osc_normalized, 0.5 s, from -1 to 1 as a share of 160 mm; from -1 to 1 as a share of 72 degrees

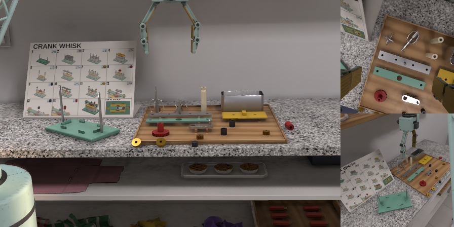R 205 -741 254, 2 1 -100, -49 -87 -2, 145. Base. Camera -1131 209 492, 79 -55 -27, -58 -81 -3

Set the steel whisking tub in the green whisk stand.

[-0.311, -0.325, -0.288, -0.008, -0.048, 0.265, -0.07, 0.000, 0.000, 0.000]
